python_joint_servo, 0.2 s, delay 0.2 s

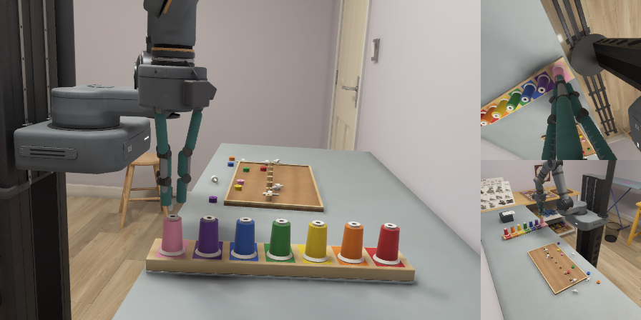R joints -7 81 12 125 -14 50 -12, 293 -252 122, 0 -1 -100, -97 -26 0, 16. Torso joints 710. Base. Camera 431 -923 335, -5 97 -22, 100 6 5
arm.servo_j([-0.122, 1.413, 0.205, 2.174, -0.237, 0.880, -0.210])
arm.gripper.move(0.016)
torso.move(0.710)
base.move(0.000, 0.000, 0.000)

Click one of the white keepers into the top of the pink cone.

arm.servo_j([-0.133, 1.412, 0.230, 2.184, -0.225, 0.840, -0.187])
arm.gripper.move(0.000)
